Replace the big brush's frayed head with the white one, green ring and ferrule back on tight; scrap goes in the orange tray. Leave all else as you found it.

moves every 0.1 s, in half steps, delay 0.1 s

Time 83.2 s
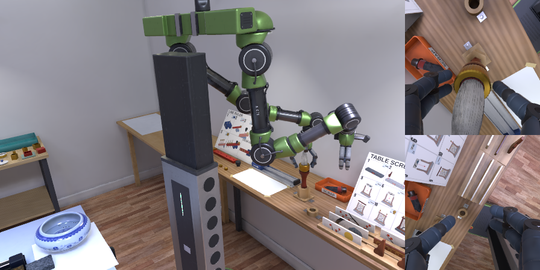C520 R633653562500600501459500409049t500466646i512533647m488532647e550633565 L612685628508600500401508507059t500539645i512463646m488463646e543599638

L496498498498350501500t500493499i500505500m500505500
L496498498497350500500t500497500i500502500m500502500
L496498498499352498500t500493499i500506500m500506500
L496498498499352498500t500502500i500499500m500499500
L499498498497352500500
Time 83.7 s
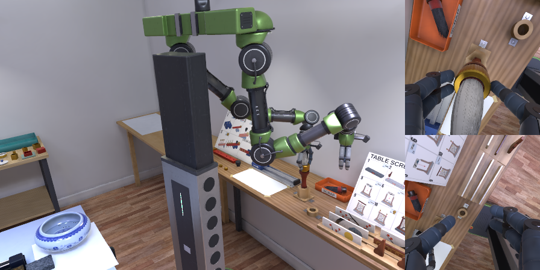C520 R633653562500600501459500409049t500466646i512533647m488532647e550633565 L612685628505600507443509418050t500533645i512467646m488467646e536608644

L499498498497372500500t500500501i500501500m500500501
L497498500497410500500t500491499i500506499m500506499
L496498498499450498500t500481496i500514498m500514498
Lt500499500i500501500m500501500
L497498500t500494499i500505499m500505499
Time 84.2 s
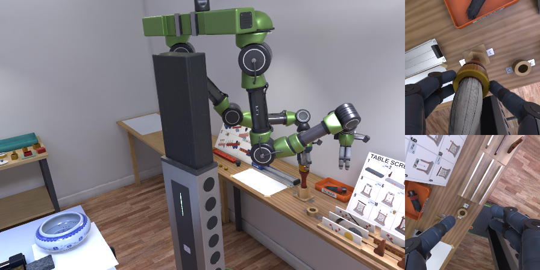C520 R633653562500600501459500409049t500466646i512533647m488532647e550633565 L612685628499600508509508401045t500530645i512469646m488469646e525616646

Lt500488497i500510498m500510498
Lt500485496i500511498m500511498
Li500512498m500512498
L496498501500504500500t500485496i500513497m500513497
L496498501500522500500t500481495i500516497m500516497
L496498501500548500500
L496498501500586500500
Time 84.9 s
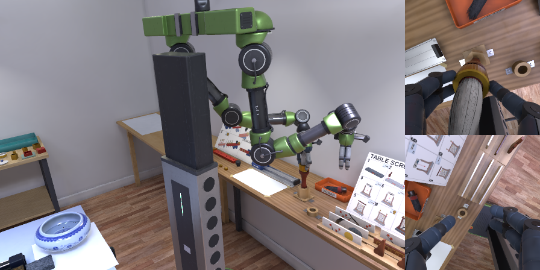C520 R633653562500600500459500409049t500466646i512533647m488532647e550633565 L612685628499600508508508401044t500530645i512469646m488469646e525617645

L496498501500616500500t500482495m500515497
L496498501500636500500
L496498501498644501500t500483496i500514497m500513497
L494498502500648503500
L494498502500648503500
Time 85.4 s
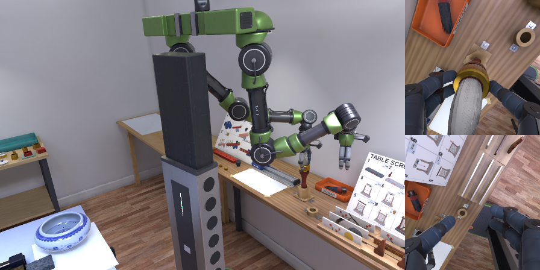C520 R633653562500600500459500409049t500466646i512533647m488532647e550633565 L612685628506600507438509422043t500530645i512469646m488470646e535609644

L494498502501650502500
L495498504501650502500t500484496i500513497
L497498502501650502500m500512497
L497498502501648502500
L497498502503648500500
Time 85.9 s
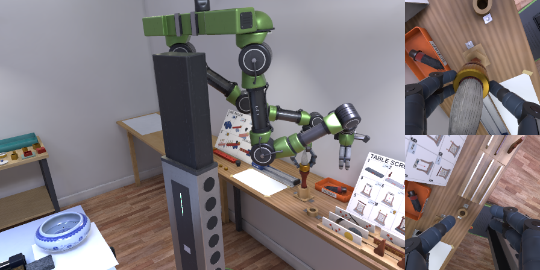C520 R633653562500600500459500409049t500466646i512533647m488532647e550633565 L612685629508600498401508512044t500530645i512469646m488470646e543599638

L497498502502650499500
L498498501502650499500
L498498501502650499500
L498498501503650498500
L500498500502650496500
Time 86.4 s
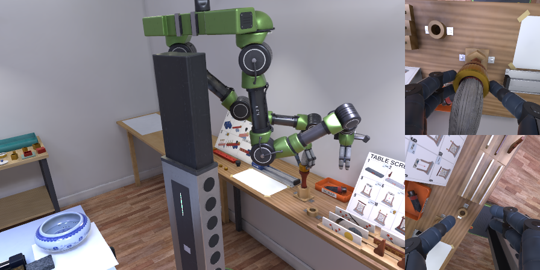C520 R633653562500600500459500409049t500466646i512533647m488532647e550633565 L612685629502600491459509591044t500530645i512469646m488470646e535607635

L500500500502650496500
L500498500500650497500
L500498500500650497500
L500498500500650497500
L499500498499650496500
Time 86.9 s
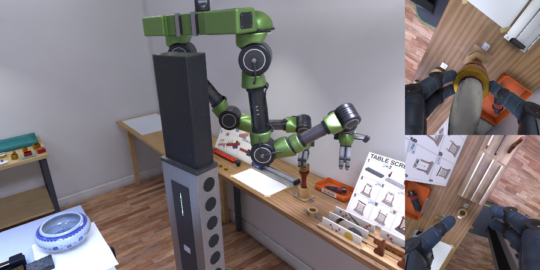C520 R633653562500600501459500409049t500466646i512533647m488532647e550633565 L612685629494600493557509582044t500530645i512469646m488470646e521618637

L499498498499642496500t500488497i500510498m500510498
L499498498498608494500t500496499i500503499m500503499
L500498500498568497500t500501500i500499500m500499500
L500498500498534497500t500502500i500498500m500498500
Lt500503500i500497500m500497500
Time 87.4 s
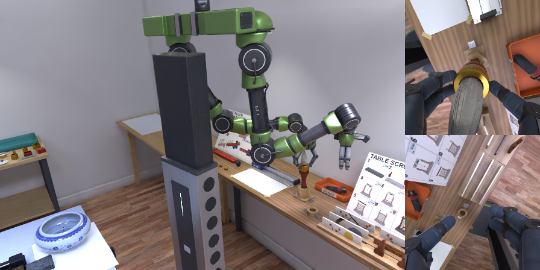C520 R633653562500600501459500409049t500466646i512533647m488532647e550633565 L612685629492600500599508510046t500532645i512469646m488469646e514623641

Lt500503500i500497500m500497500
Lm500497500
hold
Lt500501500i500499500
L497498500500488500500t500504500i500497500m500497500
L497498500500466500500
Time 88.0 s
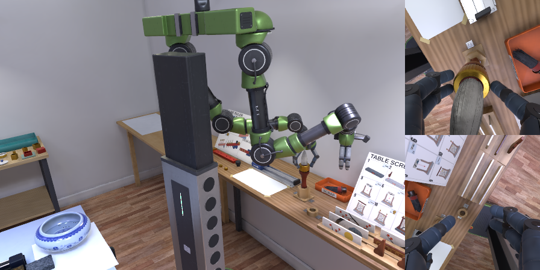C520 R633653562500600500459500409049t500466646i512533647m488532647e550633565 L612685629492600500600508504053t500535645i512465646m488465646e514623642

L496498501500432500500i500497500
L496500501500398500500
L496500501500372500500
L497498502502358499500
L500496503502352499500
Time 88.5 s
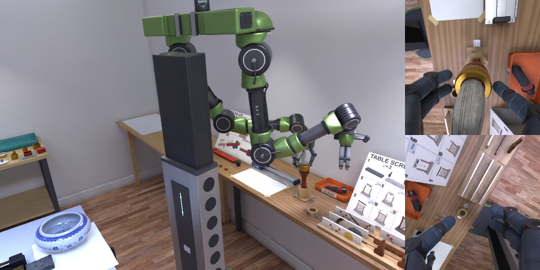C520 R633653562500600500459500409049t500466646i512533647m488532647e550633565 L612685629492600495587509549059t500539645i512462646m488463646e516622639

L498496504502352499500
L497496502502352499500
L496498501503352500500
L496498501503352500500
L496496501501352502500
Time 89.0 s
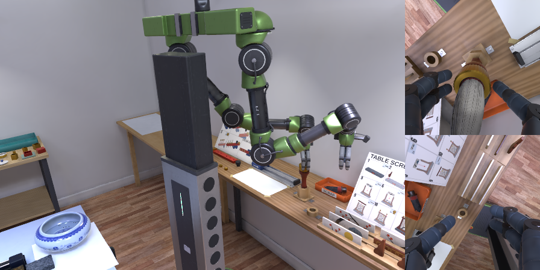C520 R633653562500600500459500409049t500466646i512533647m488532647e550633565 L612685629500600491504509600059t500539645i512462646m488463646e528614635

L494496502501352502500
L494496502500350503500
L493496500500350503500
L493496500500350503500
L494496499498352501500
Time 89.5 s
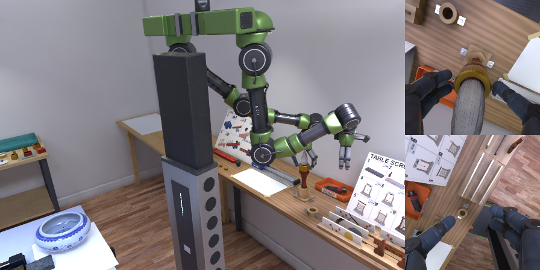C520 R633653562500600500459500409049t500466646i512533647m488532647e550633565 L612685628507600496416509554059t500539645i512462646m488463646e541601636

L494498499498352501500
L496496498498352501500t500498500i500501500m500501500
L496498498498352501500t500493500i500505500m500505500
L498498497497352500500t500497500i500502500m500502500
L496498498499350498500t500492499i500507499m500507499
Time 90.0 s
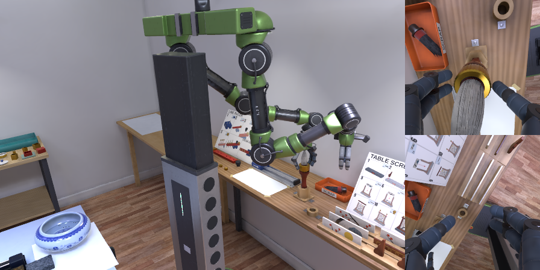C520 R633653562500600501459500409049t500466646i512533647m488532647e550633565 L612685628507600504410508457057t500537645i512463646m488464646e541602641

L496498498499350498500t500502500i500499500m500499500
L499498498499350498500t500502501
L499498498497372500500t500501501i500499501m500499501
L499498498497412500500t500489498i500509499m500508499
L496498498497452500500t500478494i500517497m500517497
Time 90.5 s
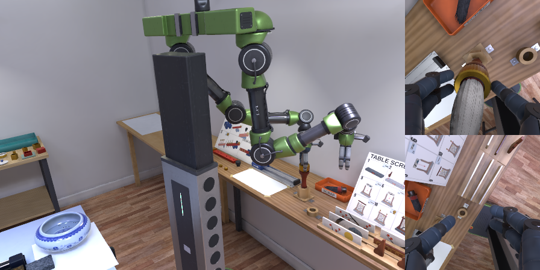C520 R633653562500600501459500409049t500466646i512533647m488532647e550633565 L612685628500600509489509401053t500536645i512465646m488465646e528614645

L497498500499478498500t500499500i500501500m500501500
Lt500492499i500507499m500507499
Lt500484496i500513497m500513497
Lt500481495i500515497m500515497
hold
